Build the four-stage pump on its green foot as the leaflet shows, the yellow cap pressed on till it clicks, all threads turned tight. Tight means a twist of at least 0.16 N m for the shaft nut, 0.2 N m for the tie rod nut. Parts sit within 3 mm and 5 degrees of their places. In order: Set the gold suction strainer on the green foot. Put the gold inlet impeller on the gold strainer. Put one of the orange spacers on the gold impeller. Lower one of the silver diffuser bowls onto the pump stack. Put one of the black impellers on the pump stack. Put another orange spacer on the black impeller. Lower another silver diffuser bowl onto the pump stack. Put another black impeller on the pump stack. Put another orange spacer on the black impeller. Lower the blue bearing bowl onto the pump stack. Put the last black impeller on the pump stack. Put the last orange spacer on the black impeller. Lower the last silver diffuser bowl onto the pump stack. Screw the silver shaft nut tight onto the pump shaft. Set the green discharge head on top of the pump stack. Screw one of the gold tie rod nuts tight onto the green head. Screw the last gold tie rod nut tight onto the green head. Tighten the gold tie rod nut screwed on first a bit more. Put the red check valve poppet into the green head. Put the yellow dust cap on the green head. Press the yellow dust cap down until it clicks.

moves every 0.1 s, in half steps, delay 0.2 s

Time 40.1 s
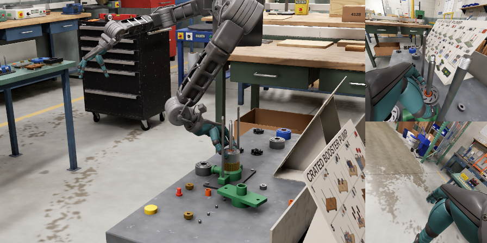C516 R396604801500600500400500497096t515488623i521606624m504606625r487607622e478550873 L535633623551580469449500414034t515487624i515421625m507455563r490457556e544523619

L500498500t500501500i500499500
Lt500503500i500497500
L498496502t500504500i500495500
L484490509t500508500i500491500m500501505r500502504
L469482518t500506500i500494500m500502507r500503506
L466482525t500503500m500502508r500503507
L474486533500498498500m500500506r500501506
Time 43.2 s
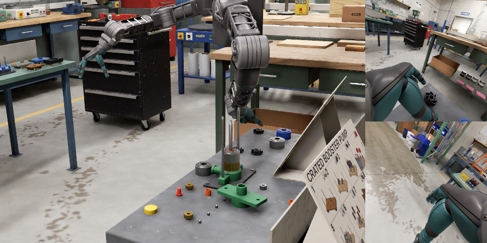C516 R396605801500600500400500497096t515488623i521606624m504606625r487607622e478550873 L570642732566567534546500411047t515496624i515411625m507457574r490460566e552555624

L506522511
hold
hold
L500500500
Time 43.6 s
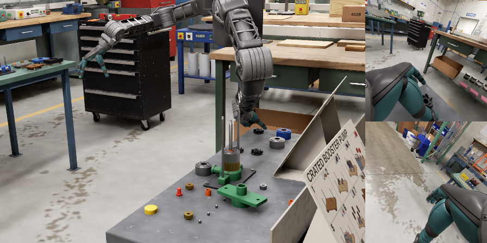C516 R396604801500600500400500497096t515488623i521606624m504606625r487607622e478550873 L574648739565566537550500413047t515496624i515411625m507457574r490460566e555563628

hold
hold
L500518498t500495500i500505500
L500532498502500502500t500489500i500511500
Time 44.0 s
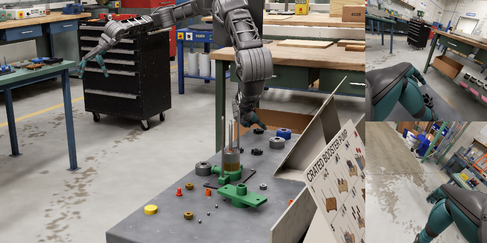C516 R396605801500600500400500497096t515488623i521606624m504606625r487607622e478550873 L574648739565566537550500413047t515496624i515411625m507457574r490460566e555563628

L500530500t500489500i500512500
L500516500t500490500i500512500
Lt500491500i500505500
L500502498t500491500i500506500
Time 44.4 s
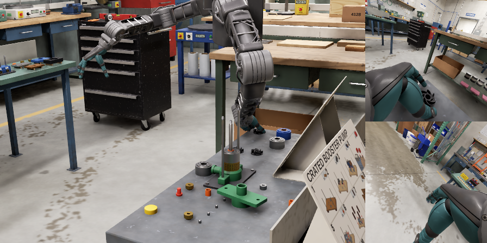C516 R396605801500600500400500497096t515488623i521606624m504606625r487607622e478550873 L574652739565566538550501413033t515487625i515421626m507457574r490460566e555566630

Lt500501499i501505499
Lt500496499i501512498m500500498r500500498
Lt501490497i502517496m500500497r500500497
Lt501486498i502514497m500500497r500500497
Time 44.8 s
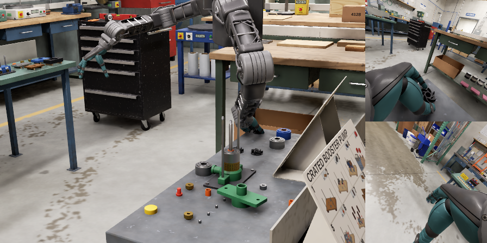C516 R396604801500600500400500497096t515488623i521606624m504606625r487607622e478550873 L574653739564566538550501413025t515481625i515426626m507457574r490460566e556566630

L500498500t501482497i502515497m500500497r500500497
L500482500m500500497r500500497
L498466498m500500497
L494460489t502484497i502516496m500500497r500499497
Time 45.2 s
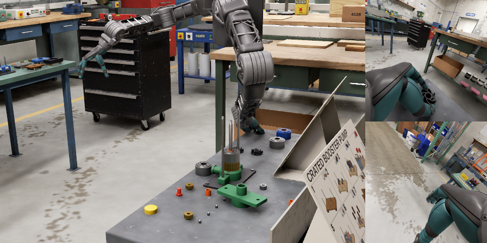C516 R396605801500600500400500497096t515488623i521606624m504606625r487607622e478550873 L574653739564566538550501413024t515482624i515430625m507457570r490460562e556566630

L489464475
L480466453500504498500m500500497r500499497
L472468430500510498500
L463468414500516500500
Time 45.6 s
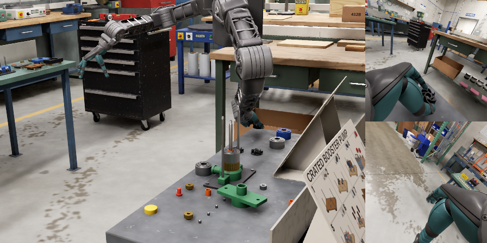C516 R396605801500600500400500497096t515488623i521606624m504606625r487607622e478550873 L573646737564567538550501413024t515481624i515429625m507457566r490459558e554560627

L459470405500520500500m500499498r500499499
L458470403500524500500
L458470403500526500500
L457470405500528500500
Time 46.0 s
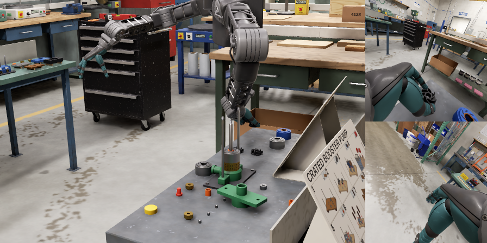C516 R396605801500600500400500497096t515488623i521606624m504606625r487607622e478550873 L566640720568567531541501409024t515482624i515429625m507456564r490458556e549545621

L457470405500530498500
L457468407500532498500
L457466407500534500500
L459462407500536500500
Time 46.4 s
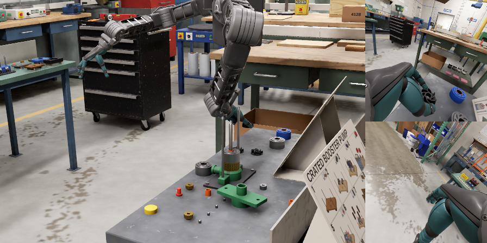C516 R396605801500600500400500497096t515488623i521606624m504606625r487607622e478550873 L557633700573567517522501402024t515482624i515429625m507456563r490458556e545532619

L459460407500536500500
L460460409500536500500
L460458409498536498500
L462454410498534498500
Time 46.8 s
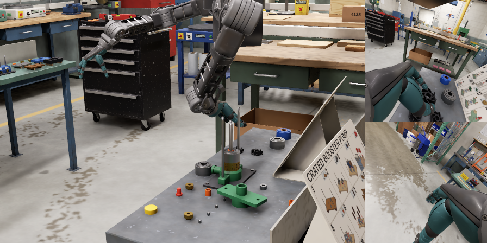C516 R396605801500600500400500497096t515488623i521606624m504606625r487607622e478550873 L548626681574567499498501400024t515482624i515429625m507456563r490458556e543523619

L464452410500532500500
L464450410500532500500
L467450409498532500500
L471448410498528498500
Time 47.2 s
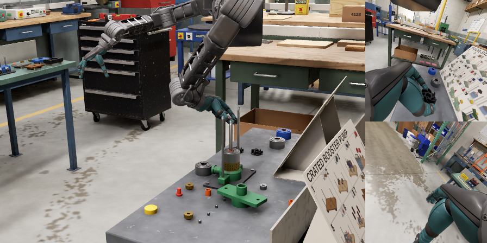C516 R396604801500600500400500497096t515488623i521606624m504606625r487607622e478550873 L540616662572567481474501403024t515482624i515429625m507456563r490458556e543517619

L477448409500526498500
L482452412500522500500
L491458418500518500500
L503472431498512500500
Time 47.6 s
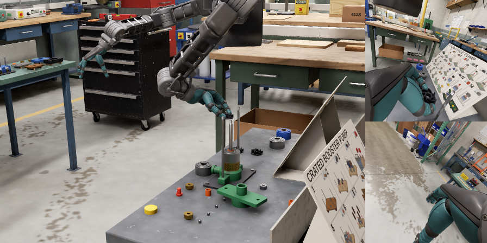C516 R396604801500600500400500497096t515488623i521606624m504606625r487607622e478550873 L533606643567567467455501410024t515482624i515429625m507456563r490458556e543511620

L512486445498508500500
L521500462
L524510473500502500500
L516510483
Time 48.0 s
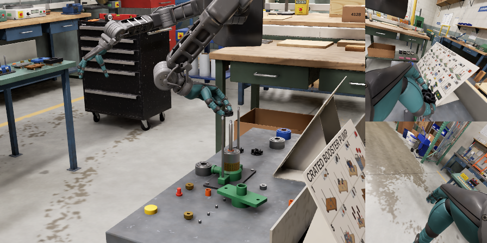C516 R396604801500600500400500497096t515488623i521606624m504606625r487607622e478550873 L532600628563567461447500415024t515482624i515429625m507456563r490458556e544504622

hold
L500500500
hold
L500502502
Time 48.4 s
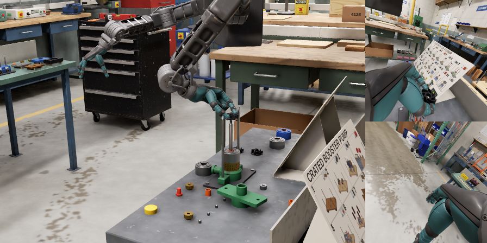C516 R396604801500600500400500497096t515488623i521606624m504606625r487607622e478550873 L535601624563567460446500416024t515482624i515429625m507456563r490458556e544503622

L500510500
L500520500
L500526500
L500528500
L500528500
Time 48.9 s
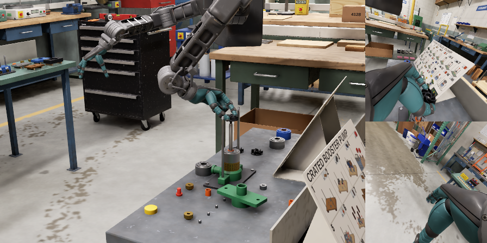C516 R396604801500600500400500497096t515488623i521606624m504606625r487607622e478550873 L535603624563567460446500416024t515482624i515429625m507456563r490458556e544504622

L500534500
L500550500
L502568500
L502576500
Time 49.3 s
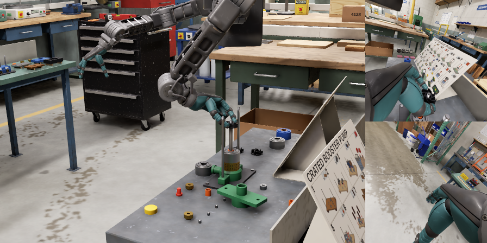C516 R396604801500600500400500497096t515488623i521606624m504606625r487607622e478550873 L535609624563567460446500416024t516482624i515429625m507456563r490458556e543510621

L500574500t500485497m500499500r500499500
L500558500
L502538500
L500518500
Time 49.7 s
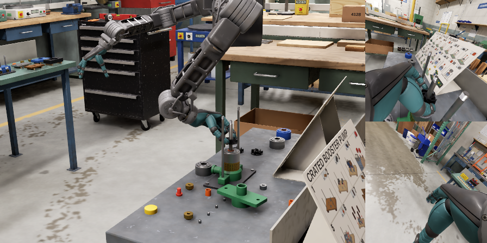C516 R396604801500600500400500497096t515488623i521606624m504606625r487607622e478550873 L535623624563567460447500415024t515482624i515429625m507455563r490457556e542524619

hold
hold
L500500500t501488498i501512497
L500498500t500496499i500504499
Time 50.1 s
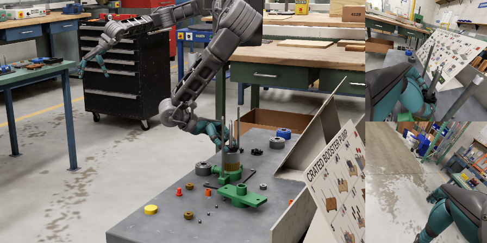C516 R396604801500600500400500497096t515488623i521606624m504606625r487607622e478550873 L535628624563567460446500416025t515482624i515430625m507455563r490457556e542529619

Lt500501500i500499500
L500496500t500503500i501497500
L493482505t500505500i501495500
L484466509t500507500i500490500m500501505r500502504
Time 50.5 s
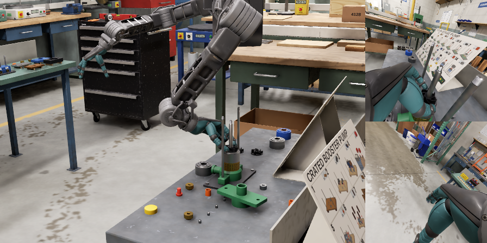C516 R396605801500600500400500497096t515488623i521606624m504606625r487607622e478550873 L535628624563567460446500416027t515484624i515428625m507455563r490457556e542529619

L474464505502498500500t500503500i500493500m500502507r500501505
L468474495503496503500t499500500m500502507r500501505
L461494473504494509500t500498500m499500506r500501505
L453512453507492514500r500501504
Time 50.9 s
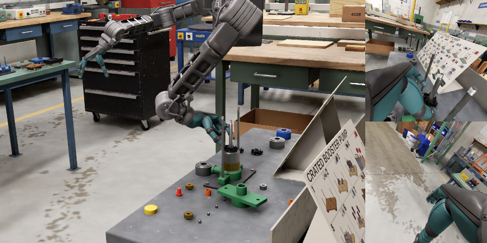C516 R396604801500600500400500497096t515488623i521606624m504606625r487607622e478550873 L532622625563567461447501415036t515489624i515419625m507456568r490458560e542525619

L447530431512488521500m500500503r500501504
L446544419514486528500
L454554412514484532500m500500501
L463558414512484531500
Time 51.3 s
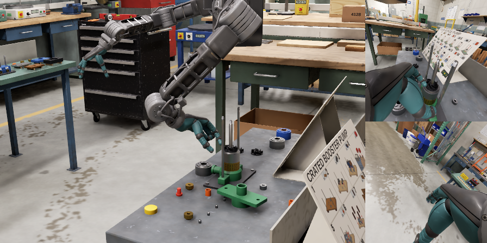C516 R396604801500600500400500497096t515488623i521606624m504606625r487607622e478550873 L521626615557576470453501412035t515487624i516419625m506457574r490459565e542529619

L480562422509486526500
L494562435506490520500
L507558459503496513500
L512548480503498507500
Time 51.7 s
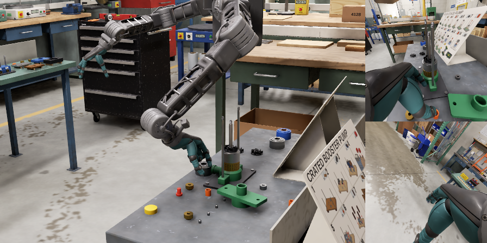C516 R396604801500600500400500497096t515488623i521606624m504606625r487607622e478550873 L514638599544588483463501407035t515487624i516419625m506456574r490460566e540541620

L510530492500500502500
hold
hold
L500500500
